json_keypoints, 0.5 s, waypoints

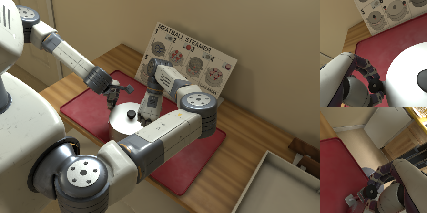R 503 -100 132, 0 0 -100, -91 -42 0, 22, tips 15 28 124, 24 65 125, 6 65 125, -10 40 64, -21 39 58. L 504 98 129, 0 0 -100, -91 -42 0, 22, tips 15 -28 124, 23 -64 125, 6 -64 125, -10 -40 62, -21 -39 56. Base. Camera -104 -451 952, 62 34 -71, 58 -80 12
{"right": {"points": [502.2, -100.3, 251.7, 521.7, -91.4, 131.8, 483.5, -108.9, 131.6], "thumb": [14.6, 28.0, 123.9], "index": [23.8, 65.2, 125.0], "middle": [6.4, 64.9, 124.7], "ring": [-10.2, 40.3, 63.7], "little": [-21.4, 39.4, 57.6]}, "left": {"points": [504.0, 98.1, 249.3, 484.6, 89.2, 129.3, 522.6, 106.7, 129.2], "thumb": [15.5, -27.6, 124.1], "index": [23.5, -64.3, 124.6], "middle": [6.4, -64.5, 124.9], "ring": [-9.6, -40.1, 62.3], "little": [-20.6, -39.0, 56.1]}, "base": [0.0, 0.0, 0.000]}

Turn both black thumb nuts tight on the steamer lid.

{"right": {"points": [501.9, -100.0, 251.5, 513.4, -108.0, 131.6, 491.4, -92.1, 131.5], "thumb": [16.7, 43.6, 119.5], "index": [22.6, 57.2, 122.9], "middle": [6.3, 58.0, 121.8], "ring": [-10.1, 40.2, 59.5], "little": [-20.8, 39.7, 53.8]}, "left": {"points": [505.1, 97.2, 248.1, 493.3, 105.5, 128.2, 515.1, 89.8, 128.0], "thumb": [16.1, -44.4, 119.5], "index": [22.7, -59.0, 123.1], "middle": [5.4, -56.5, 122.0], "ring": [-9.5, -40.0, 58.3], "little": [-20.5, -39.1, 52.7]}, "base": [0.0, 0.2, 0.000]}
